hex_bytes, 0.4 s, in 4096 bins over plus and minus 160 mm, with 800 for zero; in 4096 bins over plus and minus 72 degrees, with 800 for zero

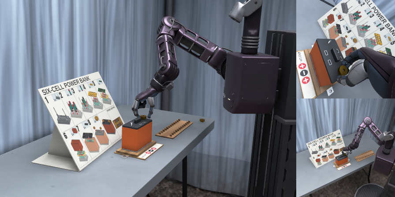R -6 381 1296, 1 100 1, -99 1 -11, 29, tips 13 19 104, 20 60 106, 5 60 106, -8 33 55, -18 33 50. Base. Camera 505, 1 23 97, 100 -3 0

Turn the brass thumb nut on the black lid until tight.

7FB8048057FD8045C8C897FF83F8007F87AF8008007B4800800800800800800800800800800
